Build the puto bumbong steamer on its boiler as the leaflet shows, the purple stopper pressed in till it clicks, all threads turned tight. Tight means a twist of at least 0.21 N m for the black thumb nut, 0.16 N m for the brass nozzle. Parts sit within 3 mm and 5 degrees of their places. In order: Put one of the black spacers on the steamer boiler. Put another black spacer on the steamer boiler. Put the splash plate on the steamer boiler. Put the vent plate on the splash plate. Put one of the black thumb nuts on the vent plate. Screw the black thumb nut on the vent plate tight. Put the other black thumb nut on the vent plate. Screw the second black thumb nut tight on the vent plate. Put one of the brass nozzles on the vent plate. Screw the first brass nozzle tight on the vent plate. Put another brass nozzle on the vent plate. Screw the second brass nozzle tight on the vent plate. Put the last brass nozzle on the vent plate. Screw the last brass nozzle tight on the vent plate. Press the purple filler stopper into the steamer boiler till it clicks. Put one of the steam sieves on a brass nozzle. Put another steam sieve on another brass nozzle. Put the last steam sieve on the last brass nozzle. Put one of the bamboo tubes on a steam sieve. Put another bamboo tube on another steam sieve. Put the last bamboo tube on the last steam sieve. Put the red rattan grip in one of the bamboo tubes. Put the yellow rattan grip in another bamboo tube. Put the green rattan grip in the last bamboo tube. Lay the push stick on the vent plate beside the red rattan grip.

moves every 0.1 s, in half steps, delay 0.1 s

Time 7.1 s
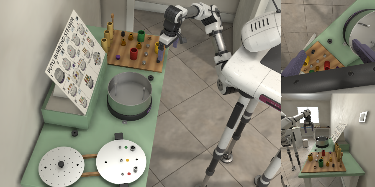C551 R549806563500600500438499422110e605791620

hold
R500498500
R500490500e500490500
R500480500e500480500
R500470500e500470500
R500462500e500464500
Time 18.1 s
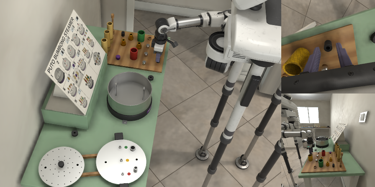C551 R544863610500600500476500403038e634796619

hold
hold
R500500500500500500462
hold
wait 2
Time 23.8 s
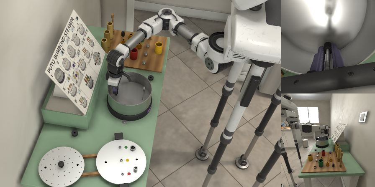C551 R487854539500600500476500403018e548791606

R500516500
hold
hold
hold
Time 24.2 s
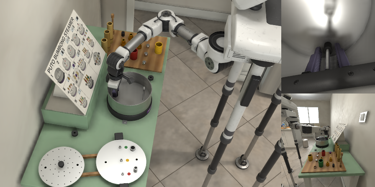C551 R487857539500600500476500403038e548792606

hold
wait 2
R500476500
R500450500
R500430500
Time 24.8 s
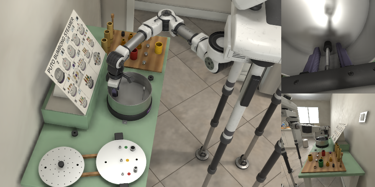C551 R487851539500600500476500403038e548789606

R501424502
R501422502
R501426506
R500446522500504500500
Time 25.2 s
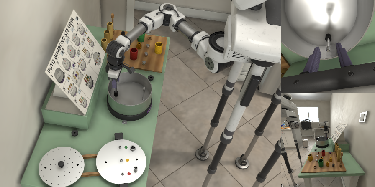C551 R487835540500600500476500403038e549780607

R501472544500508500500
R501494571500514500500
R503510589500516500500
R504518600500518500500
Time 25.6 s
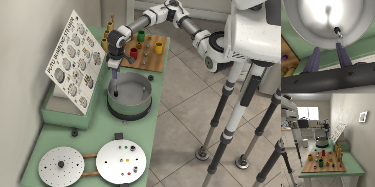C551 R488832554500600500468500405038e557779612

R504518605500520500500e558520532
R503518607500520500500
R503520607502520499500
R504520605502518499500
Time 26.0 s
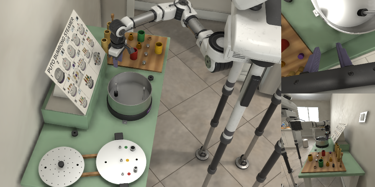C551 R489836577500600500454500411038e569782618

R504520605500518500500
R504518605500520500500
R502518606500520500500
R502518606503520501500
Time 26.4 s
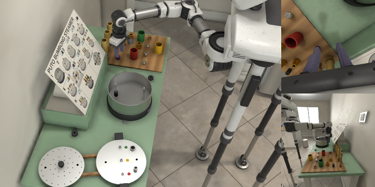C551 R490840600500600499442500419038e578784621

R505520607503520501500
R505520607500520500500
R504518605500518500500
R504518605500518500500
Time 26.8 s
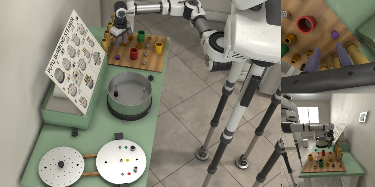C551 R491844623500600500431500428038e581786622

R502520606503520501500
R502520606503520501500
R502518606503520501500
R501516604506518504500
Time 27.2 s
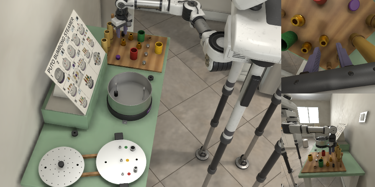C551 R492849646500600500421500439038e579787622

R500514596512516507500
R500516573517512512500
R498518550517508512500e515516504
R497524526513506509500
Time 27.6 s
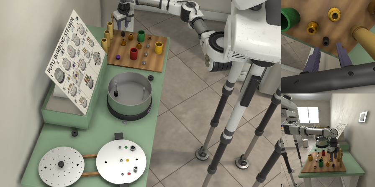C551 R492852662494599510415500447038e579789622

R498524510
R499516503
R501506502503500501500
hold
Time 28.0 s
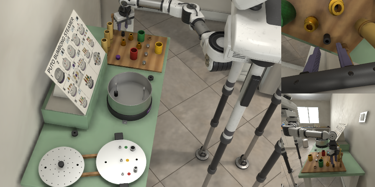C551 R492856664492599514415500448038e581791622

hold
hold
R499506498505500502500
R501514497510500506500
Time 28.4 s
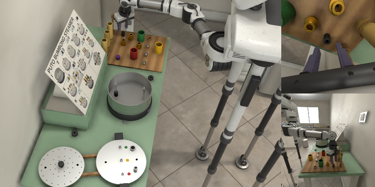C551 R492856663491598515415501448038e581791622

R503524496513500509500
R502530495513498509500
R500530496
R502524499
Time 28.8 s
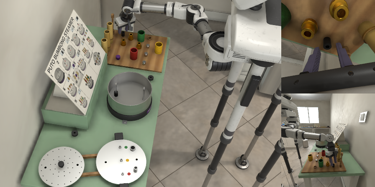C551 R492862663486596523415500447038e587794623

R500514500
hold
R500500500
R501500502501502502462
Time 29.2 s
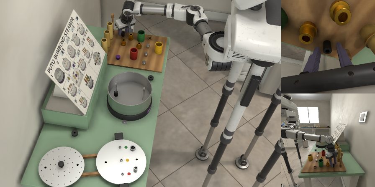C551 R492864663486596523415500447038e587795623

hold
R500500500500500500500
hold
hold
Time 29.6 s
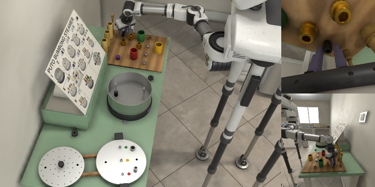C551 R492864663486596524415500448018e587795623

hold
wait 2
R500474500
R502448499
R503434492500502500500
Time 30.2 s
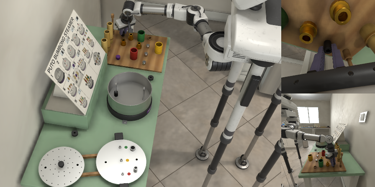C551 R492860663486596524415500448018e588792623

R504436480500504500500
R509448454500510500500
R519464429499516498500
R523474411499522498500e524484504
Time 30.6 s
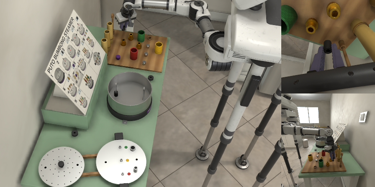C551 R494848656487596525412500453018e591785624

R523476402497524499500e519488502
R523476396496524500500e512486501
R523474396496524500500e504484500
R525474397497524499500e497486499
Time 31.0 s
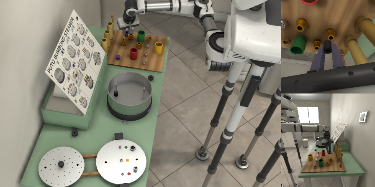C551 R499842634491596525405499468018e595782624

R525474397497524499500e490486498
R524476395497524499500e483488497
R524476395496524497500e479488497
R524474397499524498500e471490496
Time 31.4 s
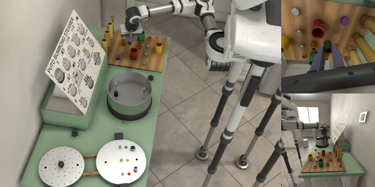C551 R504837612496597525401499486018e593779624

R524474397499526498500e466482494
R524476395499526498500e461448488
R524476395499524498500e457446485
R523474396499524498500e453442481
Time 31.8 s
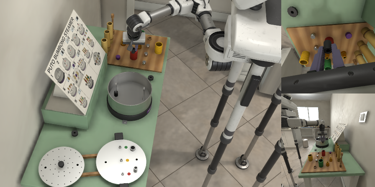C551 R509831590501597526400500504018e585771622

R523474396497524499500e450440475
R523474396500524500500e444448472
R524474395500524500500
R525474397499524498500
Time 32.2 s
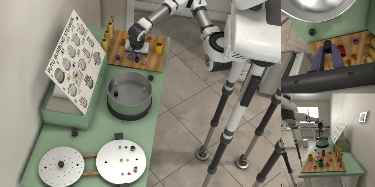C551 R514825567505597525402500522018e573761616

R524474397501524497500
R522474398502524499500
R521478405502522499500
R519484420502520499500e442490459
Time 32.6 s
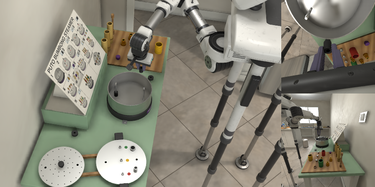C551 R519820545510596525408500539018e558754607

R514494438500516500500e451506468
R508510461500510500500e466512481
R504520480
R503516492
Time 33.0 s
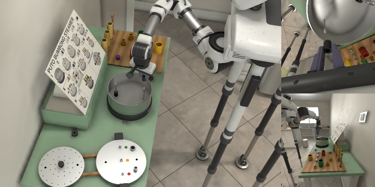C551 R522820534513596525412500548018e550756602

hold
hold
hold
hold
R501518502
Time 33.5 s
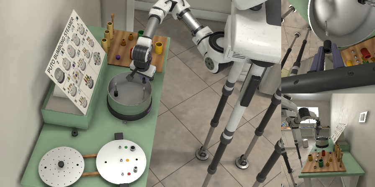C551 R522821533513596525412500548018e550756602

R502538504
R501542502
R501534502498500501500
R500526500
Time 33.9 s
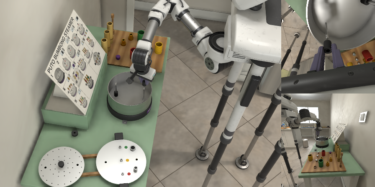C551 R522828534513596525412500548018e549760602

R500520500
R500516500
R500514500
R500510500
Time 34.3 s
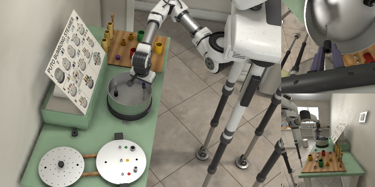C551 R522833534513596524412500548018e548762603

hold
hold
hold
R500520500
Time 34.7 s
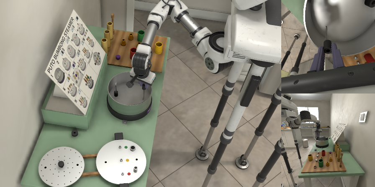C551 R522834534513596524412500548018e548762603

R500544500
R499558498
R499564498
R499564498
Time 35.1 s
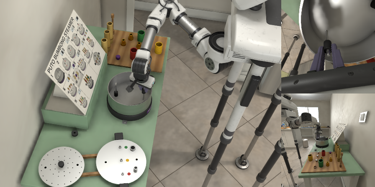C551 R522845534513596524412500548018e546767602

R499560498
R499546498
R499532498500500500511
R499516498
